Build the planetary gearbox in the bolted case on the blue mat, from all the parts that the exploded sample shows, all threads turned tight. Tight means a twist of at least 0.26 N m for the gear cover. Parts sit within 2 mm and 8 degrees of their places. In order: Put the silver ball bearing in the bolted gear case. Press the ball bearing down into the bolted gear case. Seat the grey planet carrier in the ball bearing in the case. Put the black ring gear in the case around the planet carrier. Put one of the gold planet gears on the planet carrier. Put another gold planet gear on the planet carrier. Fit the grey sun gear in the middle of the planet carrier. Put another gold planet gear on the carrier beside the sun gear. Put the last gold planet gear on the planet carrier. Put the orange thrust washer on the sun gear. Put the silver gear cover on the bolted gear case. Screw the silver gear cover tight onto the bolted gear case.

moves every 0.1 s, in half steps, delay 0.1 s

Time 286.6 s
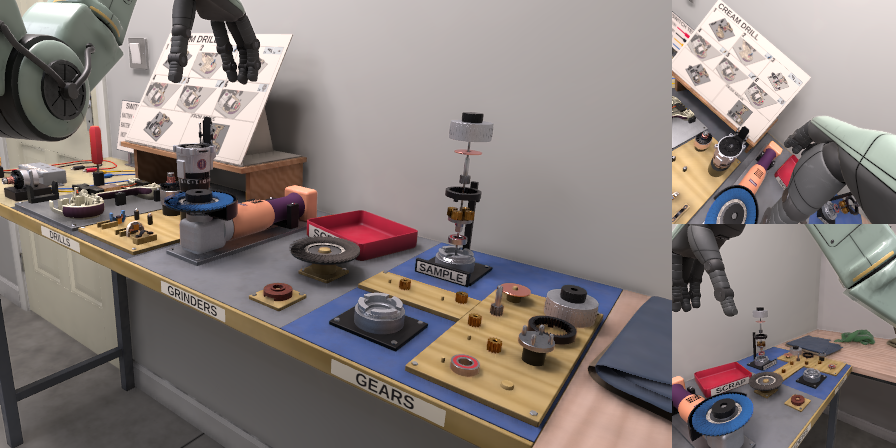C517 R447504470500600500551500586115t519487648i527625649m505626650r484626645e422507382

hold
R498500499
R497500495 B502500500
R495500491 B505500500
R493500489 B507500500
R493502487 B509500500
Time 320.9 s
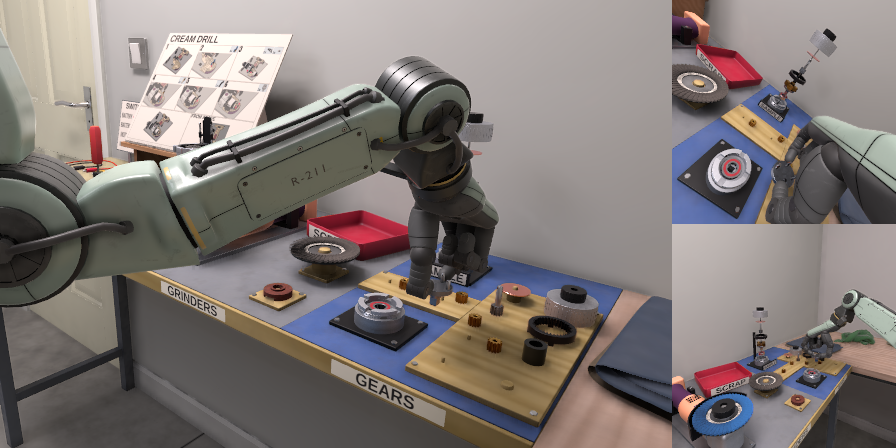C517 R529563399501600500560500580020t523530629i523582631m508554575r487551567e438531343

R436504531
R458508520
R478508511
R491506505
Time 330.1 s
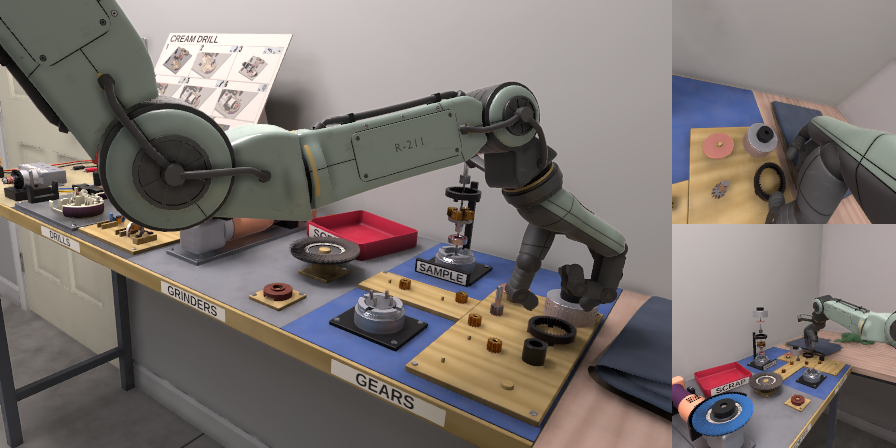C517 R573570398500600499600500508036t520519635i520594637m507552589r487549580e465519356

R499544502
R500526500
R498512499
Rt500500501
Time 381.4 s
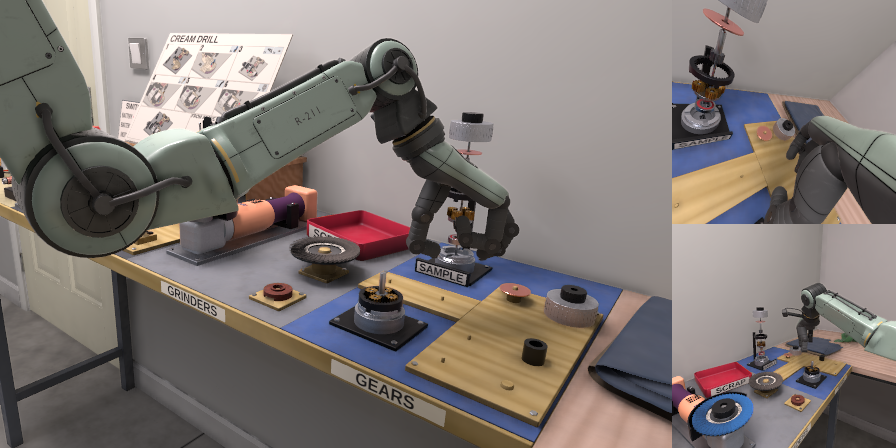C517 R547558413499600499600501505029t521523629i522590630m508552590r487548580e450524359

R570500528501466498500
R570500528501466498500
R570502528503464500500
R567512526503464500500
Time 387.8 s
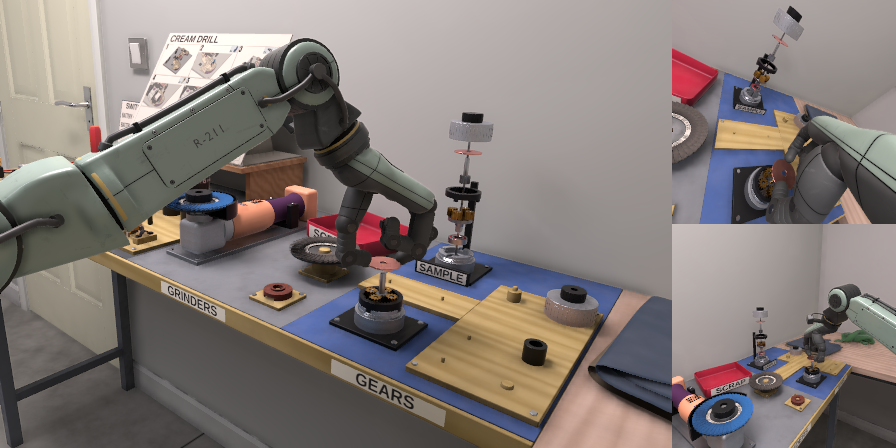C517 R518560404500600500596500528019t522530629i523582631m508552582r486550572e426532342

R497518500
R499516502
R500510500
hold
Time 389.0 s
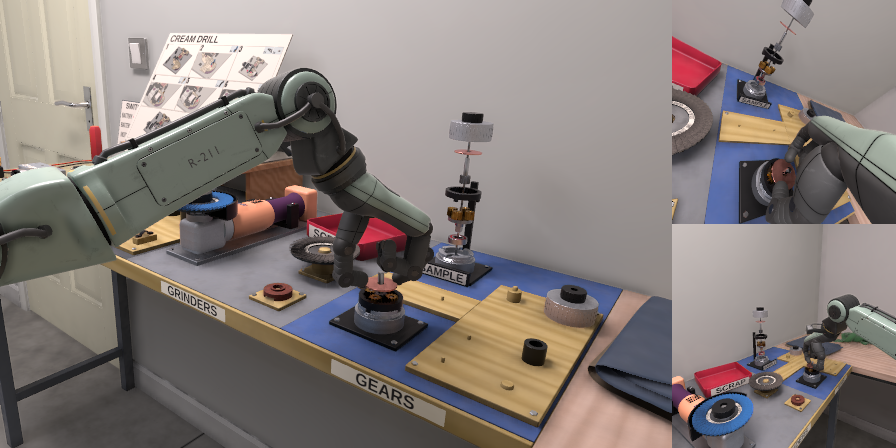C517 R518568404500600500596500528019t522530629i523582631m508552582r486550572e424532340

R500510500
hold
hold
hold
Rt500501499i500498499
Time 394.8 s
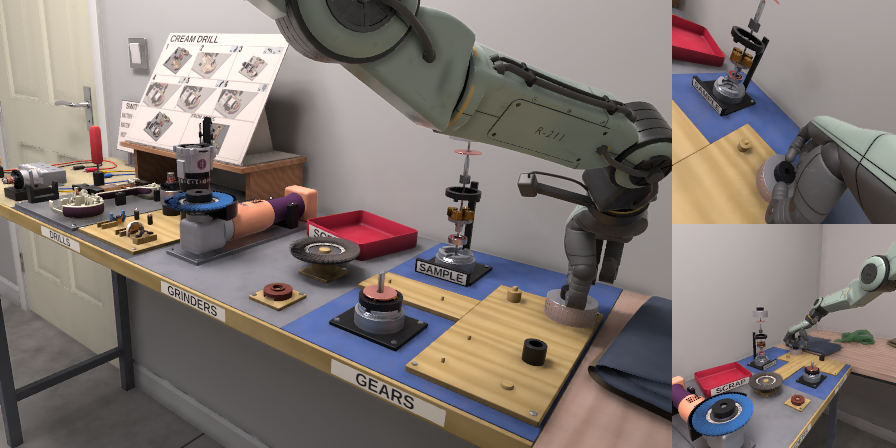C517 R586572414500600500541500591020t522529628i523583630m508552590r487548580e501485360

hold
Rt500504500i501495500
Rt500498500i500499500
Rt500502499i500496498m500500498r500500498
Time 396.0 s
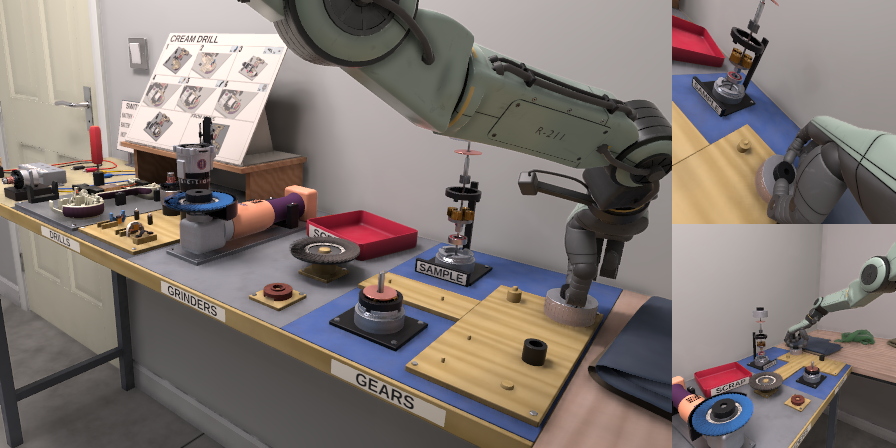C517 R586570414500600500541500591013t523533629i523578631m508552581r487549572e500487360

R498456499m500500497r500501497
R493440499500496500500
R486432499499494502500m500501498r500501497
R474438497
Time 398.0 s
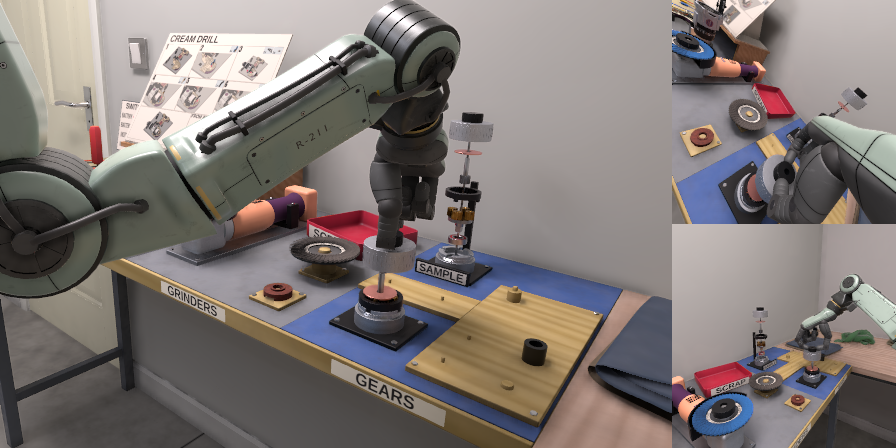C517 R519551405501600500525500597014t523533629i523578631m508554575r486552567e443529345

hold
hold
hold
hold
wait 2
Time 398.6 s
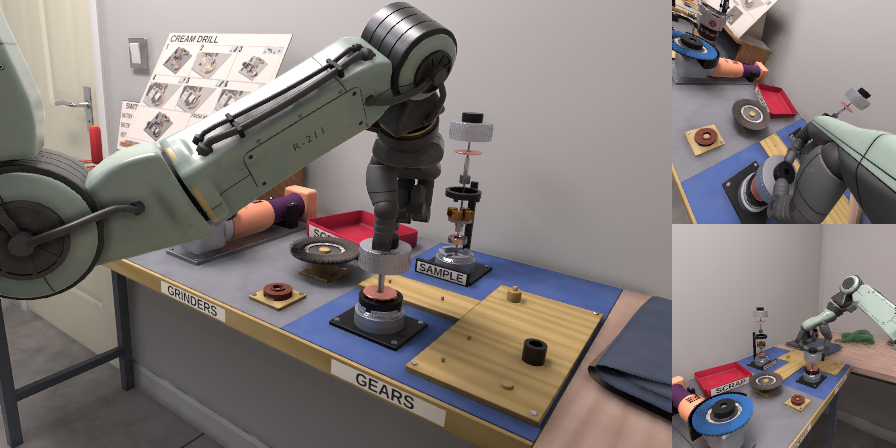C517 R519552405500600500524500597014t523533629i523578631m508554575r486552567e443529345

R498514499
R498528499
R498536499
R499536502
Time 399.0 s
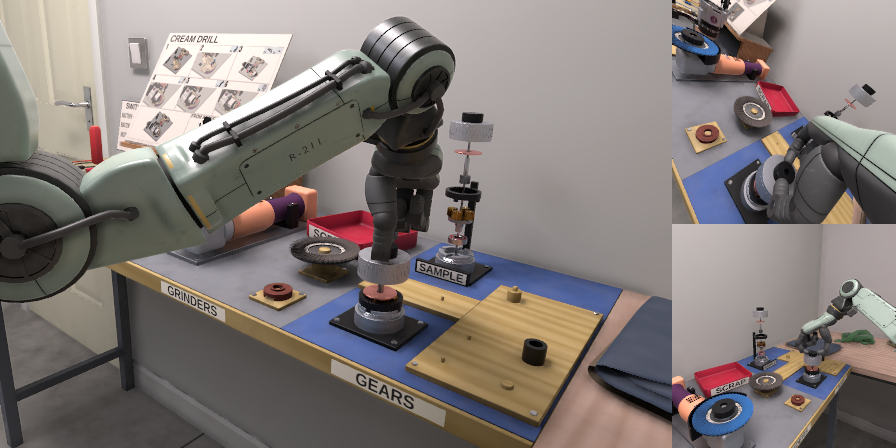C517 R519557405500600500524500597014t523533629i523578631m508554575r486552567e441530344

R499530502
R500522500
R498516499
R500512500
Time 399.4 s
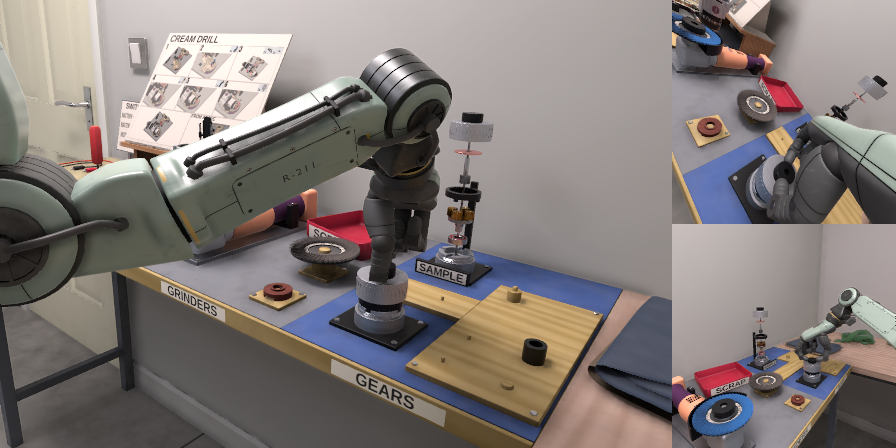C517 R518563405500600500524500597014t523533629i523578631m508554575r486552567e440530344

R500506500
hold
hold
R500504500
R500510500
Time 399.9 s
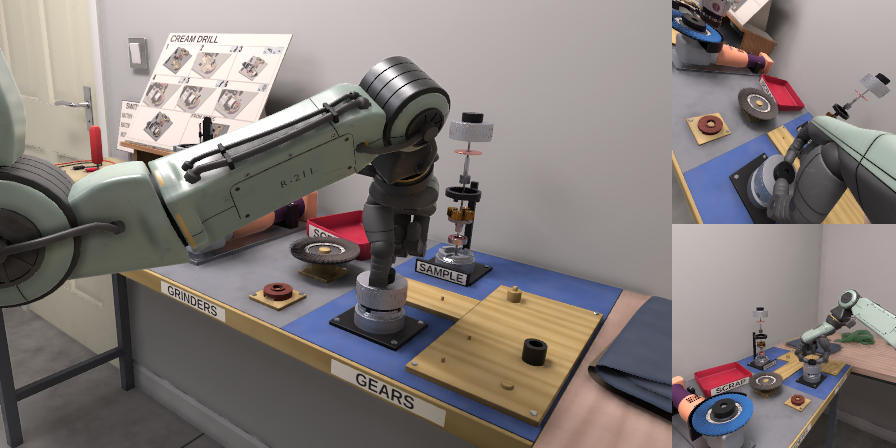C517 R518564405500600500524500597014t523533629i523578631m508554575r486552567e439530343

R500512500
R500510500
hold
hold
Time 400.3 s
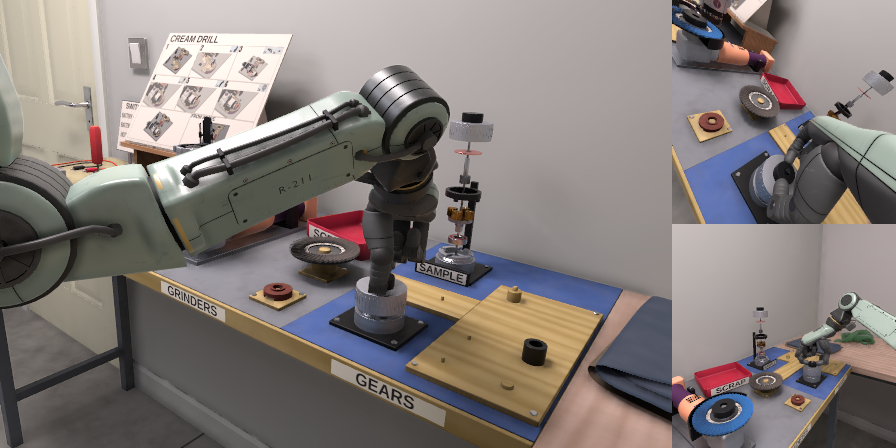C517 R518566404500600500524500597014t523533629i523578630m508554575r486552567e439530343

R502504501500520500500
R500504500500538500500
R500504500500544500500
R500504500500546500500
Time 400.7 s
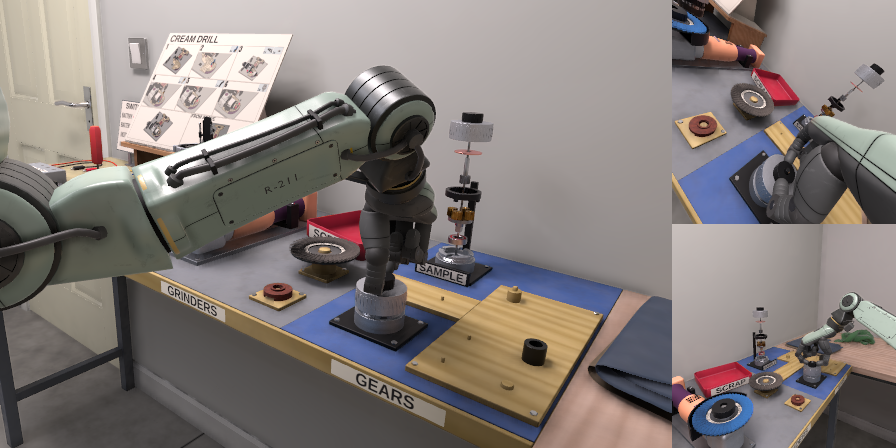C517 R518566404500600500541500591014t523533629i523578630m508554575r486552567e433531342

R500504500500546500500
R501504498500546500500
R501504498500546500500
R501504498500546500500
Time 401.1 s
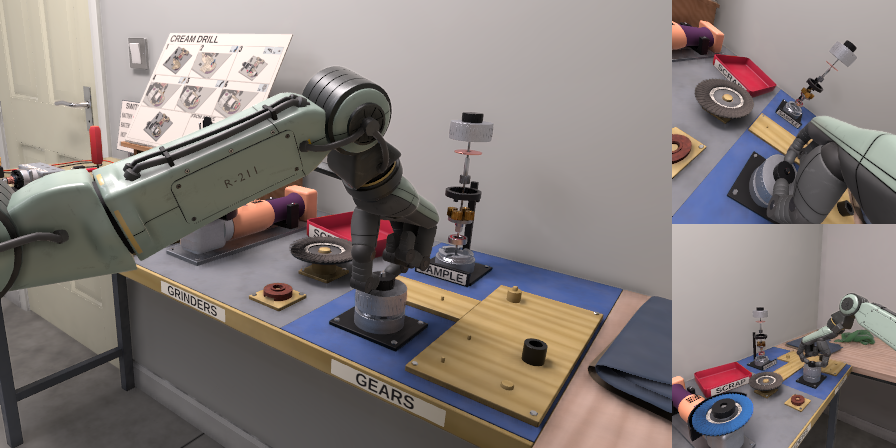C517 R518566404500600500570500571014t523533629i523578630m508554575r486552567e427532340

R501504498500546500500
R500504497500546500500
R500504497500546500500
R500502497499544502500
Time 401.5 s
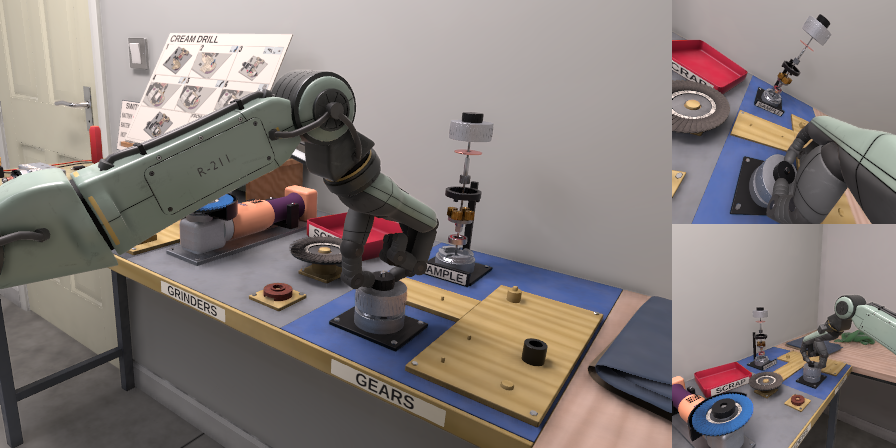C517 R518566404500600501590500543014t523533629i523578630m508554575r486552567e425532340

R500502497500528500500
hold
hold
R501502498499500502500t499508497i501492497
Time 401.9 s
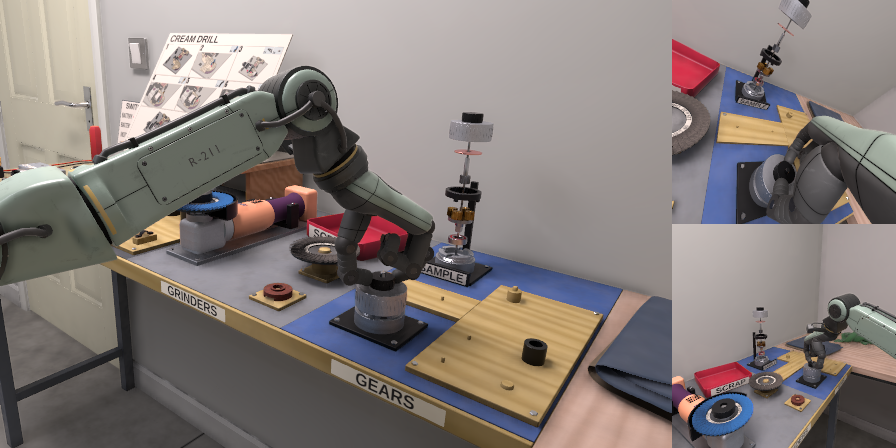C517 R518566404500600501596499528014t523533629i523578630m508554575r486552567e425532340

R501500498t500503499i501497499
R501498498t500499500i500501500
R501496498
R500494497t500499500
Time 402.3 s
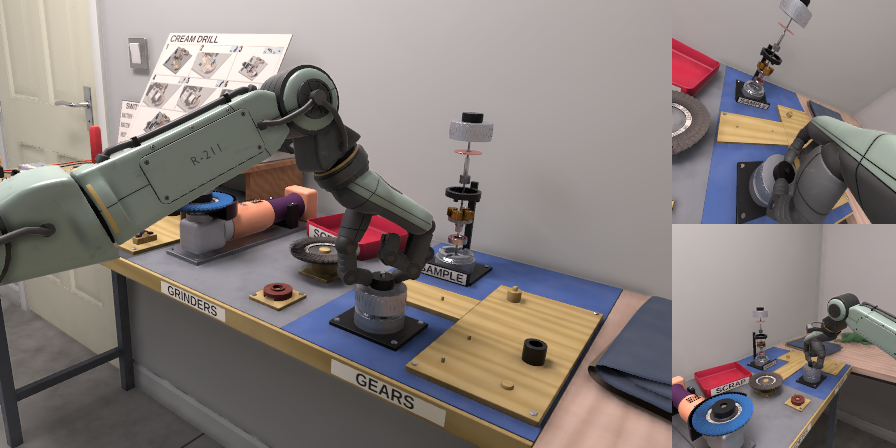C517 R518565404500600500596500527016t523532629i523579631m508554575r486552567e425532341

R498490499t500499500i500501500
R496488499t500497500i500503500
R493486499t500493499i499508499m500499504r500499504
R493488499t499491501i499510499m500498508r500498506
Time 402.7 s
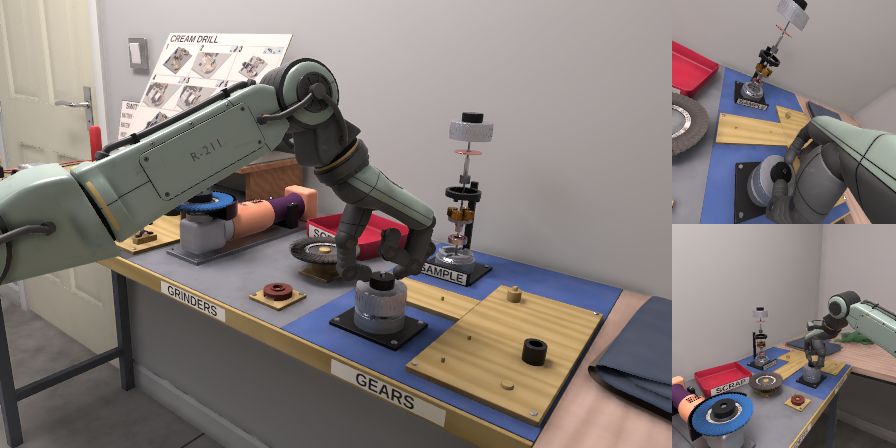C517 R518563403500600500596500527019t523530629i523581631m508554575r486552567e425532341

R493488499t497490507i498511505m500499510r500499506
R490488500t496490513i498507509m500499509r500499507
R490490500t497490516i498509516m500500506r500499506
R491494498t499492512i499508513m500500504r500499505
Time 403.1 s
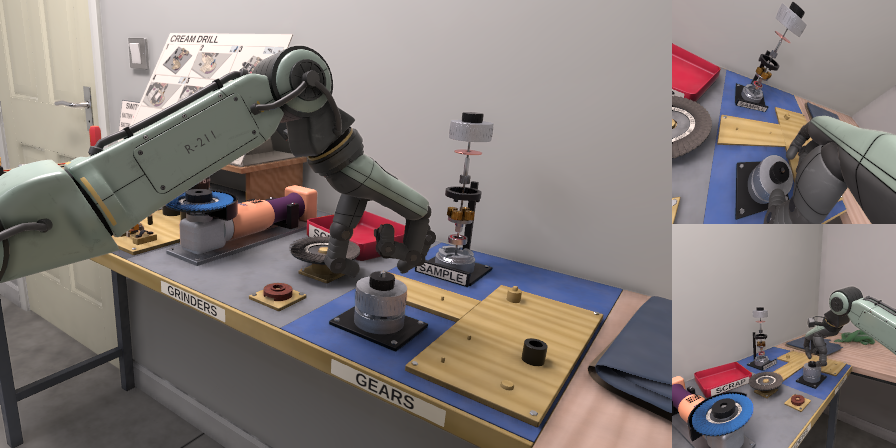C517 R516561403500600500596500528037t520517639i521594637m508552587r487550575e424532340

R491498498t500496506i499505508r500499503
R491502498
R493502499
hold
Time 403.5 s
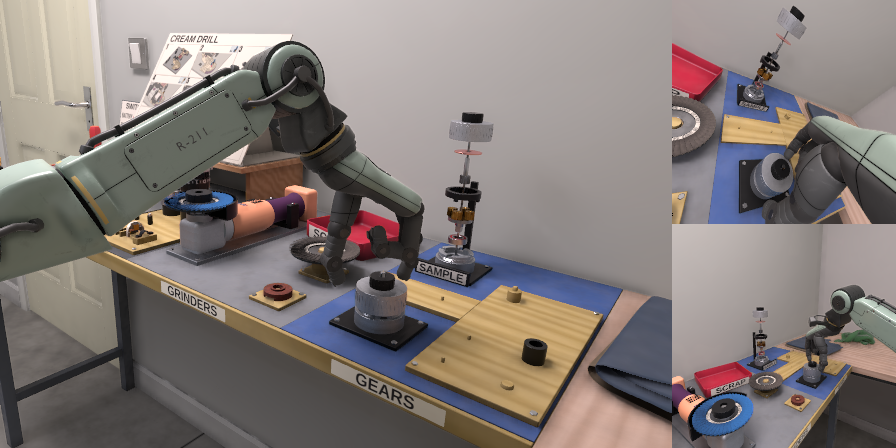C517 R514560403500600500596500528046t520512648i519600648m508553589r487548579e423533339

hold
hold
R500508500
R498514496
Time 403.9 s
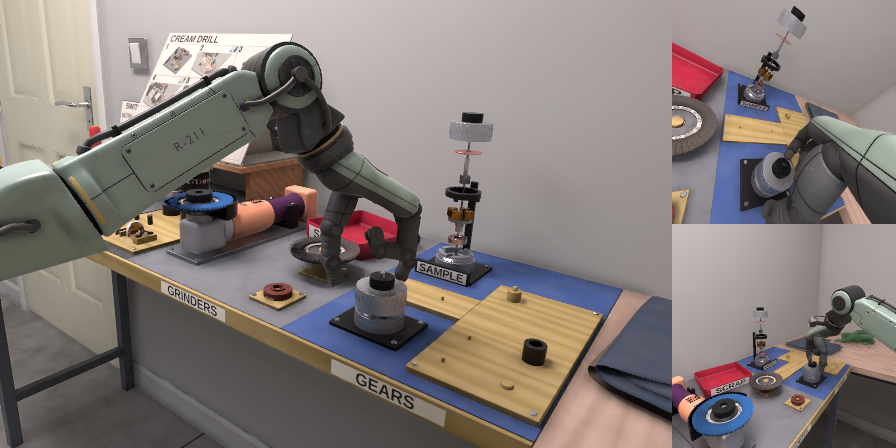C517 R514560403500600500596500528046t520512647i519600648m508553589r487548579e423533339

R498514477
R494510459
R478510457
R464510465
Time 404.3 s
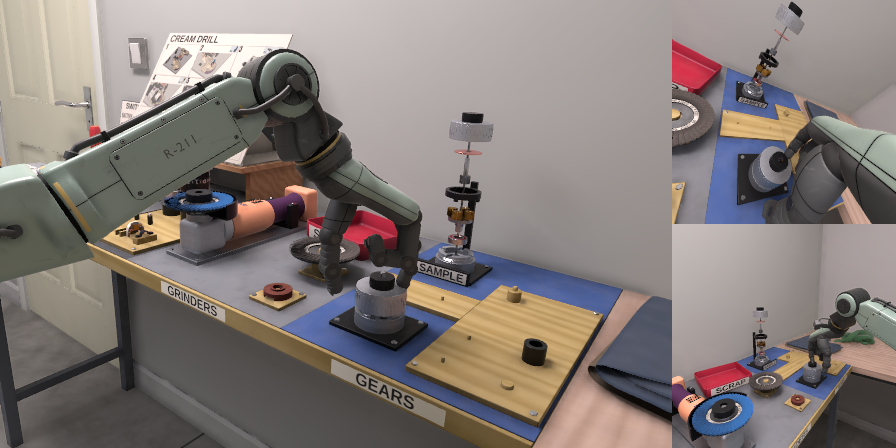C517 R513562398501600501596499528047t520512647i519603648m508553589r487548579e418533335

R455510482
R450508501i501495501
R454508522i502494501
R465508536i502494501
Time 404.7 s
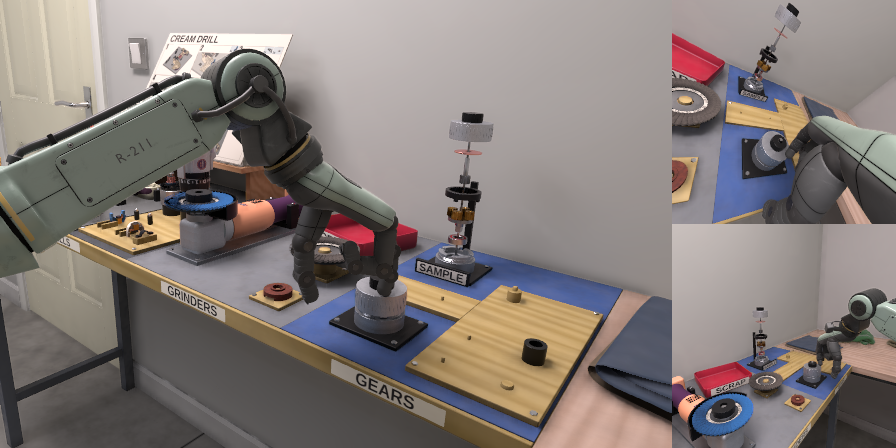C517 R503562395502600501596498527047t520512647i518603648m508553589r487548579e412533330

R482510545i502496500
R499510548t499500500i502496500
R519510544
R531510535t500499500
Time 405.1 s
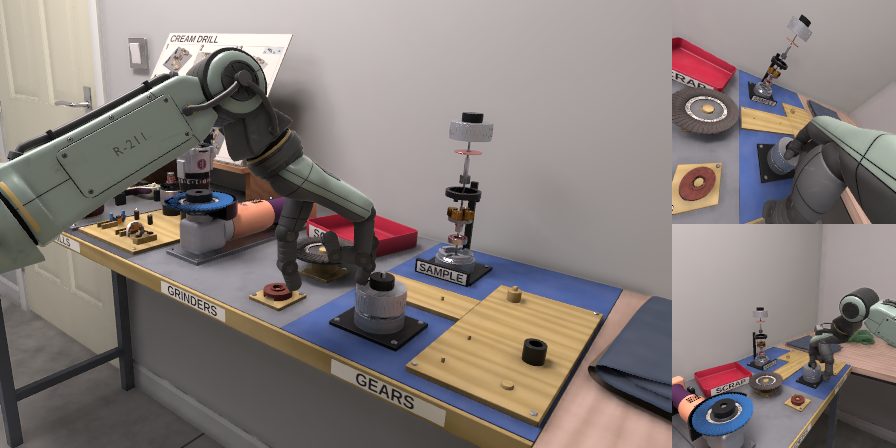C517 R501562404502600500596498527046t519512647i519600648m508553589r487548579e417533334

R542510518t501500500i502499501
R546510501
R541510481i501502501
R532510467
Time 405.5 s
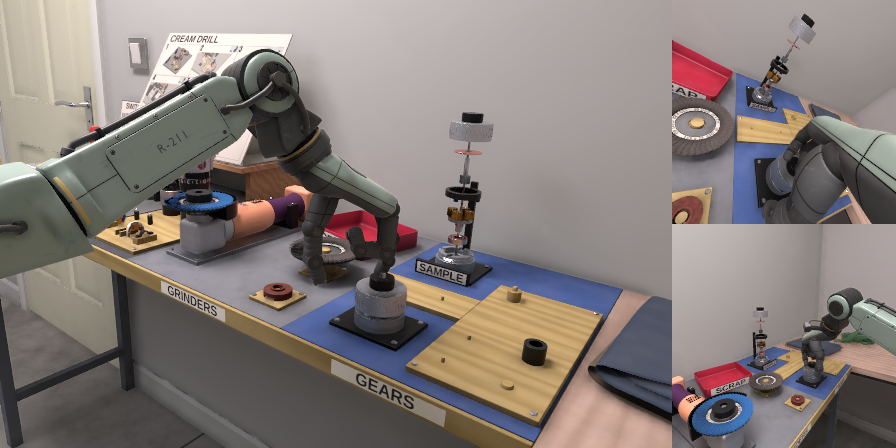C517 R510562407501600501596499527045t520511647i521597649m508553589r487548579e422533339

R515510453i500503500
R497510449
R480510455
R464510465i499498500
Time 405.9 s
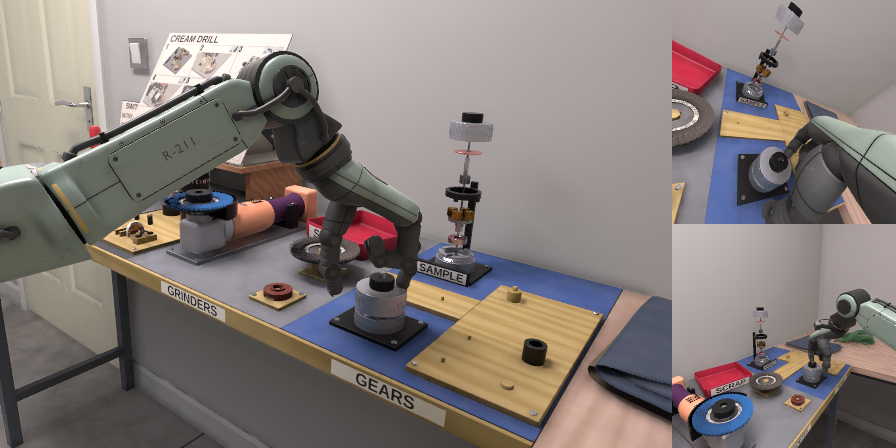C517 R513562398501600501596499528048t520511647i521603648m508553589r487548579e418533335

R454510484
R450508501i500494500
R454508519i501493500
R464508535t499500500i502493500
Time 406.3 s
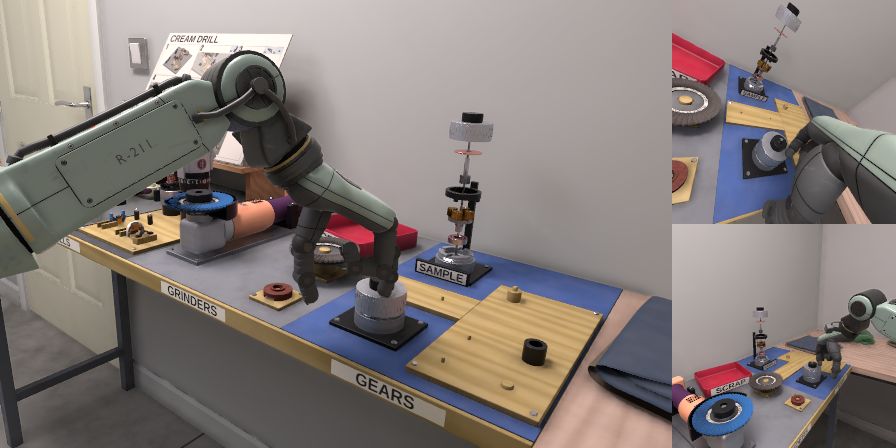C517 R504562395502600501596498527047t520512647i518603648m508553589r487548579e412533330

R482508547i502494501
R499508548
R517508542
R531510535
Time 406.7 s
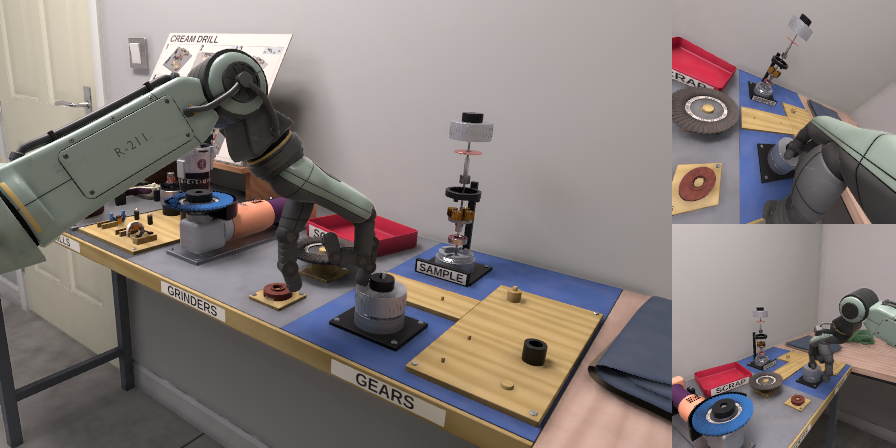C517 R501562404502600500596498527046t519511647i519600648m508553589r487548579e417533334

R541510520
R547510502i502500500
R542510483i501503500
R533510465i500506501
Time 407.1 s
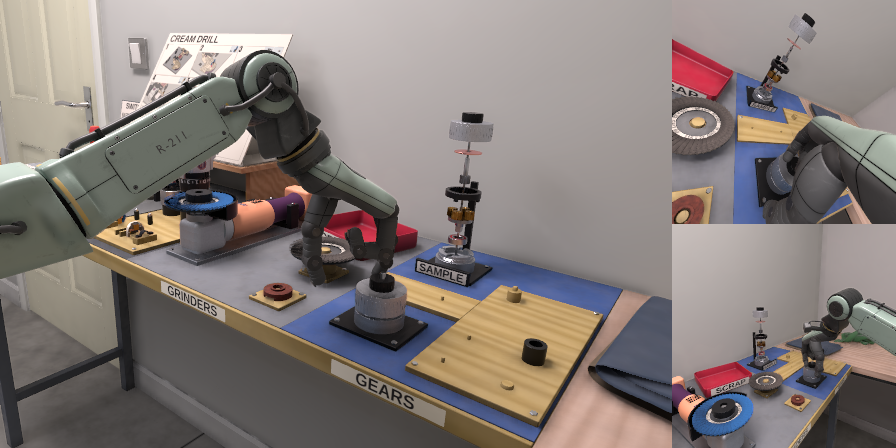C517 R510562407501600501596499527043t519511647i521594648m508553589r487548579e422533339

R516510451i499505501
R497510449t501500500i499503501
R478510454i499501500
R464510465
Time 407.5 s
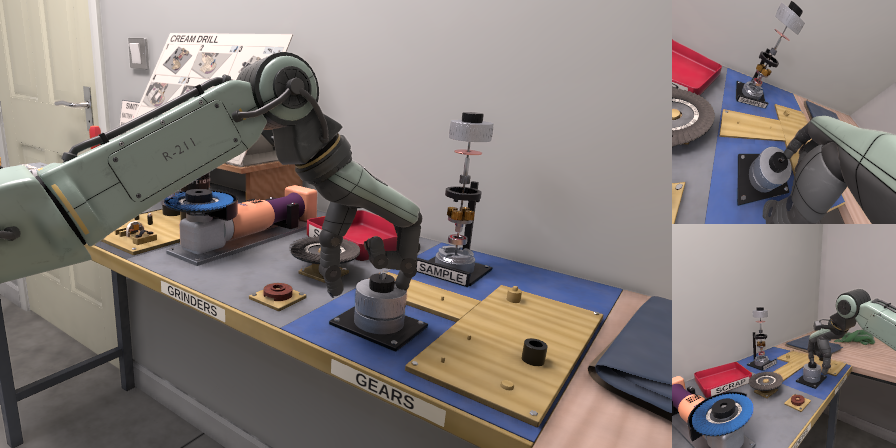C517 R513562398501600501596499528047t519511647i520603649m508553589r487548579e418533335

R455510482
R450510501i501495500
R454508522i502493500
R464508535i502493500
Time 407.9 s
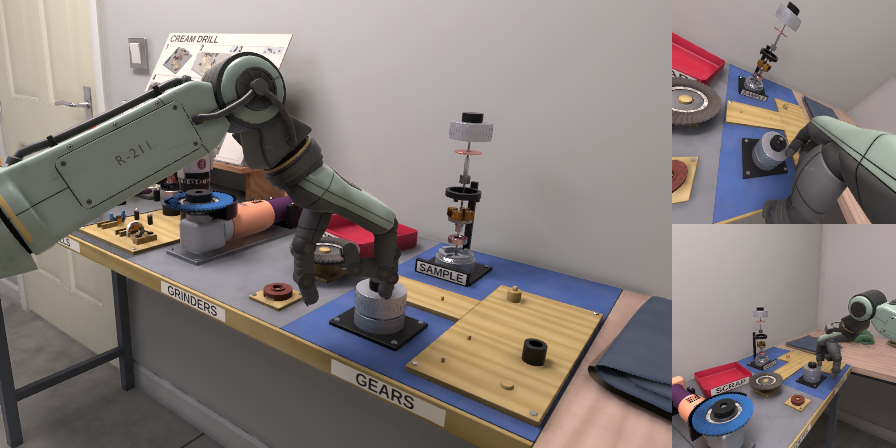C517 R504563395502600501596498527048t520512647i518604648m508553589r487548579e412532330

R484508546t499500500i502494500
R499508548t498500500
R517508542
R531508535t499500500
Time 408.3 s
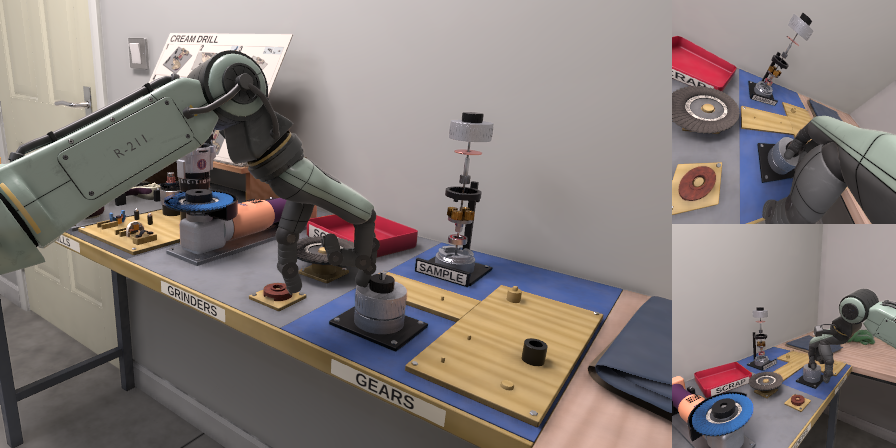C517 R501563404501600500596498527046t519512647i519600648m508553589r487548579e417533334

R541508520t501500500i501498501
R547510502
R542510483i501501501
R532510464i500503501
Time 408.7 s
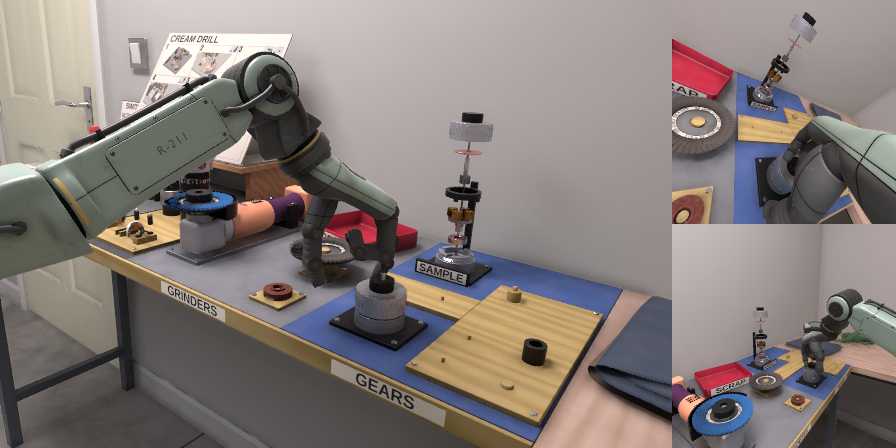C517 R511563407501600501596499527044t519511647i520596648m508553589r487548579e422533339

R515510453i499504501
R502508450
R496498463i497502500
R496488486
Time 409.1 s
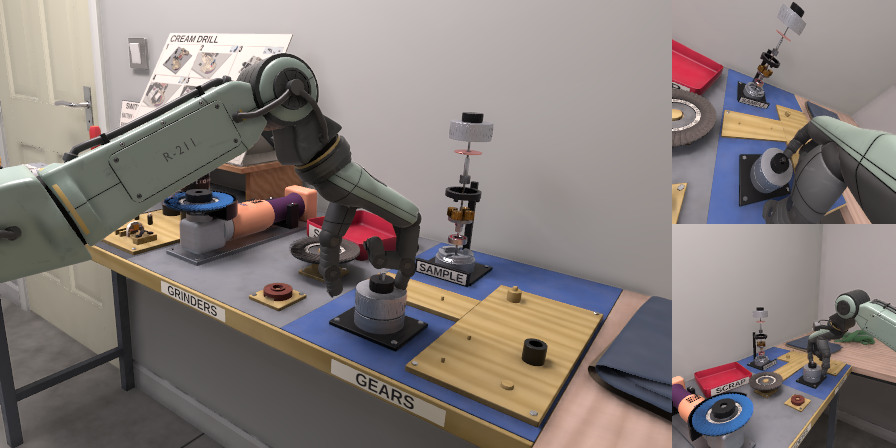C517 R513563398501600501596499528047t519511647i521602649m508553589r487548579e419533336

R500488500
Ri500500499
hold
hold
